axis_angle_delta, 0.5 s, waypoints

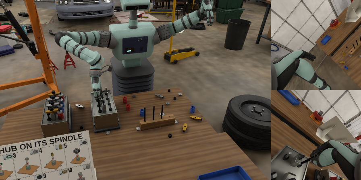R 573 -323 206, 0 0 -100, 97 -25 0, 0, tips 13 34 104, 21 46 106, 5 42 105. L 458 316 536, 0 0 -100, -100 0 0, 81, tips 13 10 103, 18 -89 104, 3 -90 105. Base. Camera 1517 -355 834, -82 21 -53, 25 97 -1

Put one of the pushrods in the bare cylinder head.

right position: 0.0 0.0 -4.7; thumb: 0.0 0.5 -0.2; index: -0.1 -0.4 -0.1; middle: 0.0 0.0 -0.1
left position: 0.1 0.0 0.0; rotation: 0.16 0.81 0.57 0.1
base: 0.0 0.0 0.0
